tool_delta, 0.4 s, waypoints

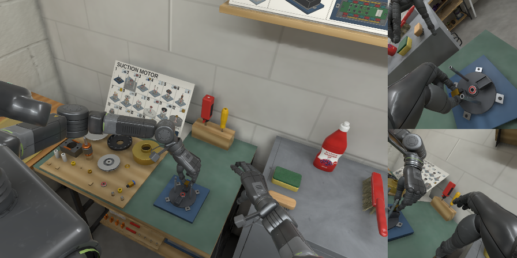R 194 716 579, -23 76 61, -16 -64 75, 96, tips 15 -12 123, 21 106 124, 4 106 125, -13 107 122, -28 104 102. L 30 805 648, 0 100 0, -90 0 43, 3, tips 16 -34 124, 16 -58 125, 6 -45 63, -10 -43 56, -22 -41 51. Base. Camera 868, 4 64 77, 100 -7 0

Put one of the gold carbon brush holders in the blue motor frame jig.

R500500500500500500500t500500500r500500500 L501501504500500500497t500489497i501510497r500500500l501501501 B499500500
